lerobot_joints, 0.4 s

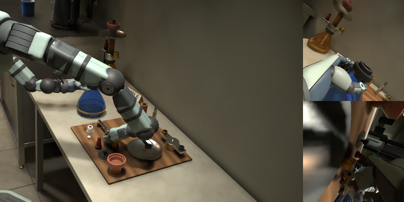R joints 56 68 38 47 -69 -82 -173, 300 -443 34, 53 62 -57, -81 57 -13, 25, tips 12 18 105, 20 55 105, 6 55 105, -9 35 49. L joints 57 -6 53 58 -48 16 -13, 474 -238 126, -1 -100 1, -100 1 0, 46, tips 14 -5 104, 18 -62 105, 5 -65 105, -9 -72 102. Torso joints 726. Base. Camera -751 -937 834, 84 28 -46, 39 -91 15
{"right_j1.pos": 56.0, "right_j2.pos": 68.4, "right_j3.pos": 37.7, "right_j4.pos": 47.4, "right_j5.pos": -68.9, "right_j6.pos": -81.6, "right_j7.pos": -173.0, "right_grip.pos": 30, "right_thumb_x.pos": 12.3, "right_thumb_y.pos": 17.9, "right_thumb_z.pos": 104.5, "right_index_x.pos": 20.2, "right_index_y.pos": 55.2, "right_index_z.pos": 105.1, "right_middle_x.pos": 5.8, "right_middle_y.pos": 54.9, "right_middle_z.pos": 105.0, "right_ring_x.pos": -8.6, "right_ring_y.pos": 34.9, "right_ring_z.pos": 49.0, "left_j1.pos": 56.7, "left_j2.pos": -6.0, "left_j3.pos": 53.0, "left_j4.pos": 57.8, "left_j5.pos": -48.3, "left_j6.pos": 15.6, "left_j7.pos": -13.2, "left_grip.pos": 57, "left_thumb_x.pos": 13.9, "left_thumb_y.pos": -5.0, "left_thumb_z.pos": 104.4, "left_index_x.pos": 18.4, "left_index_y.pos": -62.0, "left_index_z.pos": 105.4, "left_middle_x.pos": 4.7, "left_middle_y.pos": -64.8, "left_middle_z.pos": 105.2, "left_ring_x.pos": -9.5, "left_ring_y.pos": -72.3, "left_ring_z.pos": 102.0, "t1.pos": 725.8, "forward.pos": 0.0, "left.pos": 0.0, "turn_left.pos": 0.0}

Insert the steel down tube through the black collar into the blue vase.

{"right_j1.pos": 69.4, "right_j2.pos": 67.2, "right_j3.pos": 16.9, "right_j4.pos": 50.3, "right_j5.pos": -82.7, "right_j6.pos": -73.4, "right_j7.pos": -161.3, "right_grip.pos": 12, "right_thumb_x.pos": 14.3, "right_thumb_y.pos": 42.0, "right_thumb_z.pos": 97.4, "right_index_x.pos": 18.1, "right_index_y.pos": 42.8, "right_index_z.pos": 101.4, "right_middle_x.pos": 5.2, "right_middle_y.pos": 43.5, "right_middle_z.pos": 100.3, "right_ring_x.pos": -8.6, "right_ring_y.pos": 35.6, "right_ring_z.pos": 47.4, "left_j1.pos": 56.2, "left_j2.pos": -6.1, "left_j3.pos": 52.8, "left_j4.pos": 56.8, "left_j5.pos": -47.7, "left_j6.pos": 15.4, "left_j7.pos": -13.0, "left_grip.pos": 38, "left_thumb_x.pos": 10.2, "left_thumb_y.pos": -48.9, "left_thumb_z.pos": 91.4, "left_index_x.pos": 16.4, "left_index_y.pos": -38.5, "left_index_z.pos": 97.9, "left_middle_x.pos": 3.6, "left_middle_y.pos": -52.9, "left_middle_z.pos": 101.2, "left_ring_x.pos": -9.9, "left_ring_y.pos": -67.7, "left_ring_z.pos": 101.3, "t1.pos": 725.7, "forward.pos": 0.0, "left.pos": 0.2, "turn_left.pos": 0.0}
